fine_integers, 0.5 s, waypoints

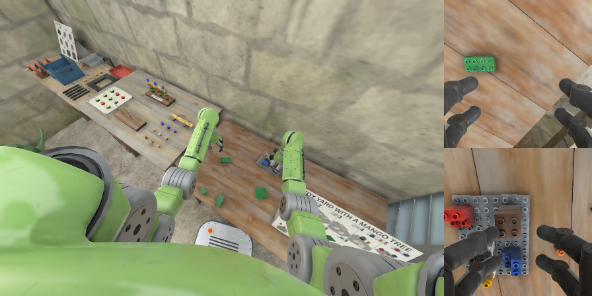R 556 -197 92, 0 0 -100, -91 40 0, 39, tips 18 -27 147, 18 28 147, -18 28 147, -18 -27 146. L 533 194 158, 0 0 -100, -27 96 0, 86, tips 19 51 147, 18 -51 147, -18 -50 147, -18 51 147. Base. Camera 101 17 893, 51 14 -85, 25 -97 0
55585,-19658,9180,17132,-26322,12,3947,1824,-2737,14663,1842,2810,14658,-1842,2764,14669,-1842,-2708,14616,53253,19448,15834,4198,-31110,-13,8586,1876,5130,14679,1842,-5056,14675,-1842,-5046,14657,-1842,5097,14675,0,0,0

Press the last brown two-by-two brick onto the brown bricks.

54132,-19033,7849,17309,-26199,-9,4007,1918,-2642,14635,1842,2747,14650,-1842,2609,14614,-1842,-2742,14623,53169,19436,15890,4073,-31131,-25,8613,1885,5175,14692,1842,-5089,14674,-1842,-5078,14656,-1842,5137,14662,-4,-24,0
